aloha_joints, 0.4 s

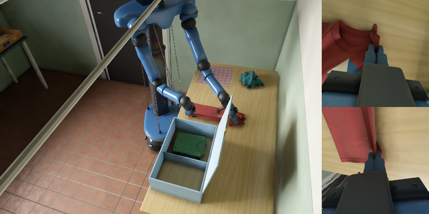R joints -11 23 79 25 -105 -26, 532 -39 47, -16 39 -91, 64 -66 -39, 4. L joints -8 45 39 -22 -57 58, 776 193 50, 49 25 -84, 64 -76 14, 7. Torso joints 657. Base. Camera 1646 -821 1469, -65 30 -70, 48 88 -7
[-0.133, 0.778, 0.684, -0.384, -1.003, 1.007, 0.08, -0.183, 0.403, 1.374, 0.439, -1.841, -0.449, 0.04, 0.657, 0.000, 0.000, 0.000]

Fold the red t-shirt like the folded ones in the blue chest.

[-0.149, 0.859, 0.486, -0.436, -0.886, 1.082, 0.09, -0.157, 0.450, 1.260, 0.447, -1.830, -0.492, 0.01, 0.657, 0.000, 0.000, -0.001]
